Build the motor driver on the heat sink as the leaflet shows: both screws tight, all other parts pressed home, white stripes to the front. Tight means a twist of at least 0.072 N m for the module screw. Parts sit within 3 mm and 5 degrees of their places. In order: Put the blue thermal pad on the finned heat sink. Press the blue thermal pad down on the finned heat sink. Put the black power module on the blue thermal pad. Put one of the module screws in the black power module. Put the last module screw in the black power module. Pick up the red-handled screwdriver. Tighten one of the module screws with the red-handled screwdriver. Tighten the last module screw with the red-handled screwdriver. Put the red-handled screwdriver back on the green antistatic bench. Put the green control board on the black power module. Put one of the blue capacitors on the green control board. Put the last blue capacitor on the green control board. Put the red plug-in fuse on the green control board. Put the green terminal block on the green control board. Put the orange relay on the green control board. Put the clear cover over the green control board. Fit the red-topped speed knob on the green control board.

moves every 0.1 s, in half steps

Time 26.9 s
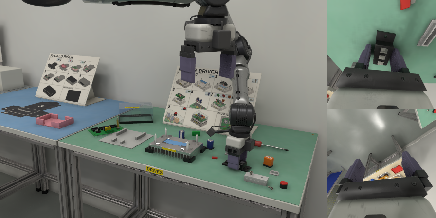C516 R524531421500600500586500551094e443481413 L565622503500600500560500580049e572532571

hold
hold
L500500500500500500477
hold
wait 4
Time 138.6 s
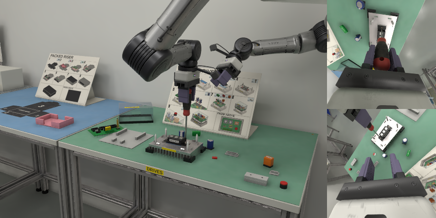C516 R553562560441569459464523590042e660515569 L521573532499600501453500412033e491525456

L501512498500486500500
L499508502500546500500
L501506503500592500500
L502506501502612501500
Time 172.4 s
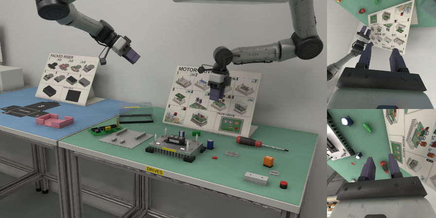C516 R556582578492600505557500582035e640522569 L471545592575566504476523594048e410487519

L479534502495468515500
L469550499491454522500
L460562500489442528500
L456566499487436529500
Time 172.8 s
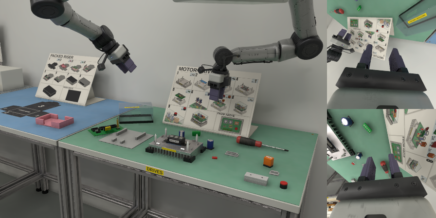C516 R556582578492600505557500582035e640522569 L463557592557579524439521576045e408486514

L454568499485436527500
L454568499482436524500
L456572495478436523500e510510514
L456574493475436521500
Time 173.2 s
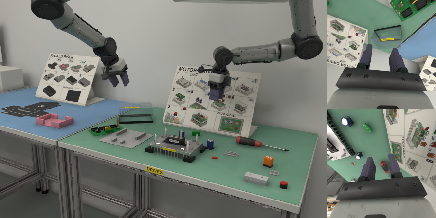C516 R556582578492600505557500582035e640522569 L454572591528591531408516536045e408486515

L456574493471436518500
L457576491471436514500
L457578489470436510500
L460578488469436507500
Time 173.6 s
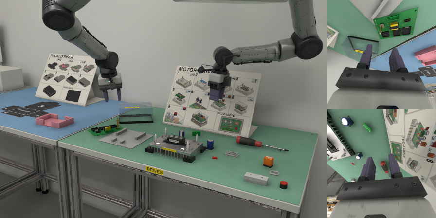C516 R556583578492600505557500582035e640522569 L444589589507598517401509486045e415495519

L462576488469438505500
L469568491474446502500
L477556493481460500500e539530529
L487540494489476501500
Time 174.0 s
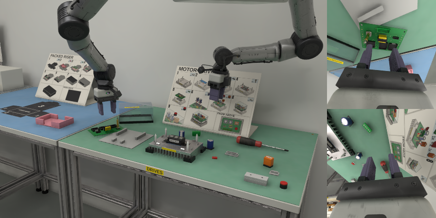C516 R556583578492600505557500582035e640522569 L438603587502600501413502451045e424503526

L494524498496490501500
L498512499
L499504502
L499502502
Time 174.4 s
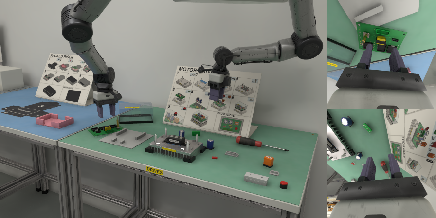C516 R556582578492600505557500582035e640522569 L437606587502600500414502449045e427505527

hold
hold
hold
L502516501498502499500
L501534503496502499500
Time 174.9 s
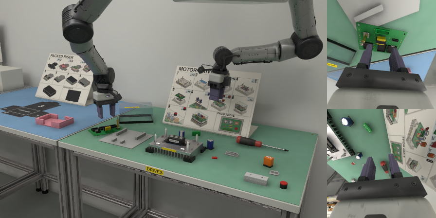C516 R556582578492600505557500582035e640522569 L437607588502600500414502449045e428506528

L503544503
L501544503
L500542500500500500500
L501536498
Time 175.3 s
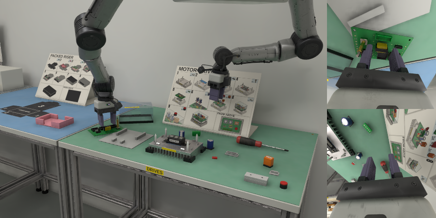C516 R556582578492600505557500582035e640522569 L438617588503600498414501450045e438513531

L500524500
L499512502
L497506501500500500500
hold
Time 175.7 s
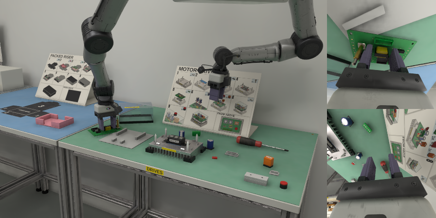C516 R556582578492600505557500582035e640522569 L438621588503600498414502450045e442515533

hold
hold
L500500500
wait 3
L500500500500500500478
hold
hold
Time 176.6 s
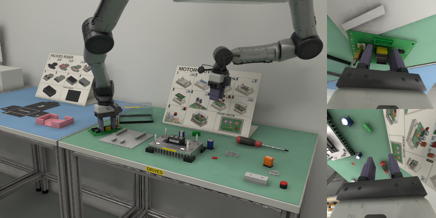C516 R556582578492600505557500582035e640522569 L438621588503600498414502450045e443515533

hold
hold
hold
hold
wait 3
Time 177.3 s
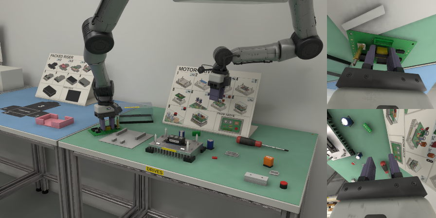C516 R556582578492600505557500582035e640522569 L438621588503600498414502450031e443515533

L500474500
L500448500
L496428501e426452481
L503422499e431448481
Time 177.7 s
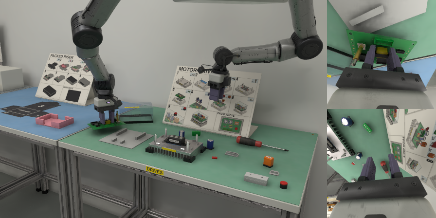C516 R556583578492600505557500582035e640522569 L438611588502600498414501450031e432509529

L518422489501506498500e436450476
L535428473500516500500
L563448452500526500500
L586468437498536499500
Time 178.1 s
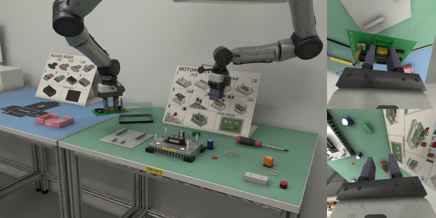C516 R556582578492600505557500582035e640522569 L445596582502600499409501460031e420500523

L600482428498540499500
L602486427500540500500
L600488426502540501500e504508495
L600492426500542500500e511512504
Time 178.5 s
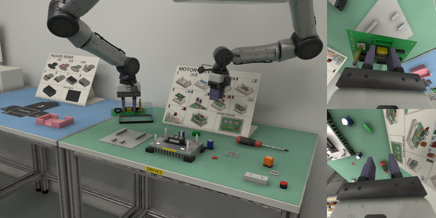C516 R556582578492600505557500582035e640522569 L467593566501600499401501489031e418500520

L601498429500542500500e520522508
L601502429500540500500
L600506426500540500500
L598510428502540501500
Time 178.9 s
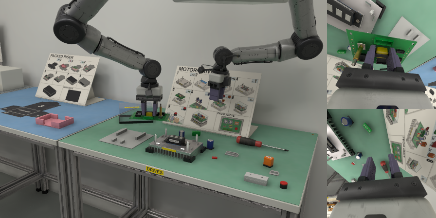C516 R556583578492600505557500582035e640522569 L489593551500600499402500520031e424507522

L597516429502540501500e554544516
L593522435500538500500e559542520
L572528449500530500500e555538513
L547532464500518500500
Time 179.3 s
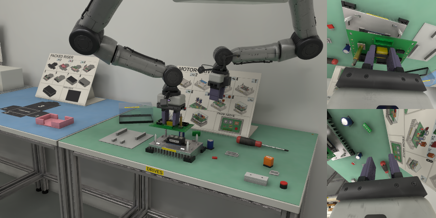C516 R556582578492600505557500582035e640522569 L509598537500600500411500546031e436516525

L522526482500510500500
L508516494
L499508502
L497504501
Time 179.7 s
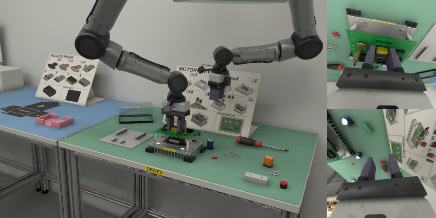C516 R556582578492600505557500582035e640522569 L512602534499600500413500550031e440519524

hold
L500500500
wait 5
L501498498
L500498494
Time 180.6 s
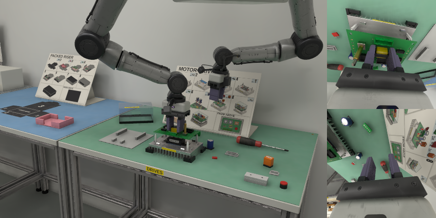C516 R556582578492600505557500582035e640522569 L512602534499600500413500550031e440519524

L500500494
hold
L500504500
L500508500
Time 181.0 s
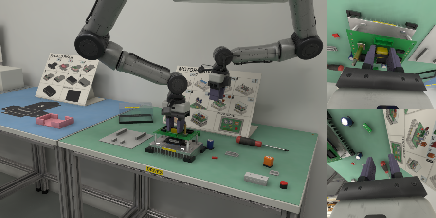C516 R556582578492600505557500582035e640522569 L512603533499600500413500550031e440519524

L500508500
L500508500
L500508500
L500506500
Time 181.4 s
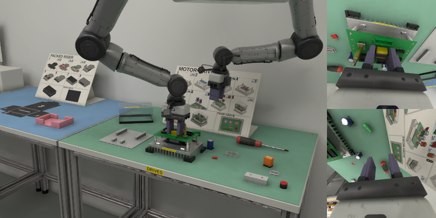C516 R556582578492600505557500582035e640522569 L512605533500600500413500550031e441520523

L500504500
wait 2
L500506500
L500510500
L500514500
L500516500
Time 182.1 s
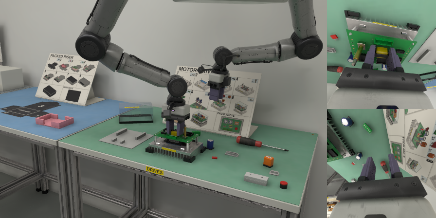C516 R556583578492600505557500582035e640522569 L512605534500600500413500550031e441520523

L501516498
hold
L501510498
L501504498
L501500498
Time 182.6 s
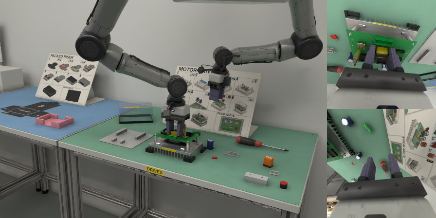C516 R556583578492600505557500582035e640522569 L512605534500600500413500550031e441520523

L501498498
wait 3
L501498498500500500510
L501498498500500500509
hold
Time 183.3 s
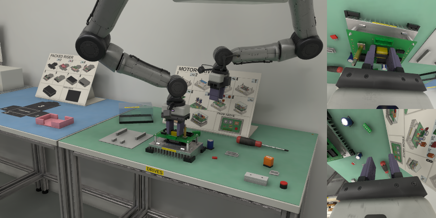C516 R556582578492600505557500582035e640522569 L512605534500600500413500550032e441520523

hold
hold
hold
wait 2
L499472502e491488510
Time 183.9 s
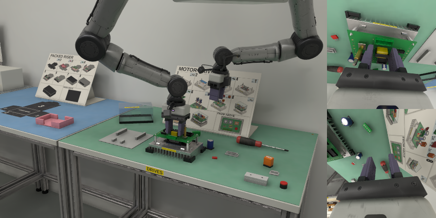C516 R556582578492600505557500582035e640522569 L512605533500600500413500550040e441520523

L501444504500498500500e481480515
L502432515500496500500e482478517
L507438531500492500500e491480522
L518480570500482500500e518494531
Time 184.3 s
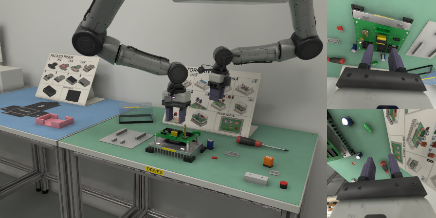C516 R556582578492600505557500582035e640522569 L513592537500600500412500547040e437516527

L527528603500472500500e548510536
L531556610500468500500e565520535
L526566604500470500500
L521564588500476500500
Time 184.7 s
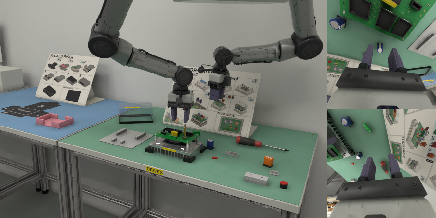C516 R556583578492600505557500582035e640522569 L518602559500600499404500527040e450519534

L517554566502482501500
L510538536
L502524513
L499512502
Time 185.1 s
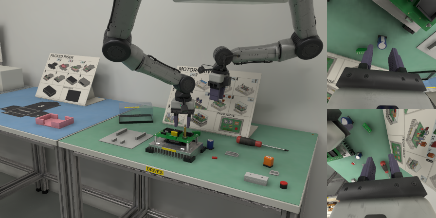C516 R556582578492600505557500582035e640522569 L521611569499600500402499519040e459522536

L500506500501498498500
hold
L498502499500500500500
L500500500
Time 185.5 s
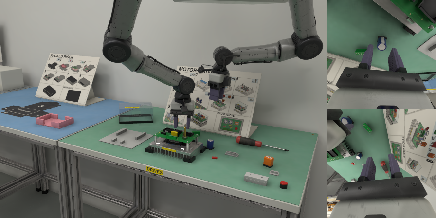C516 R556582578492600505557500582035e640522569 L520612569500600500402500518040e459523536

hold
hold
hold
L499518496500502500500
L498534493500504500500
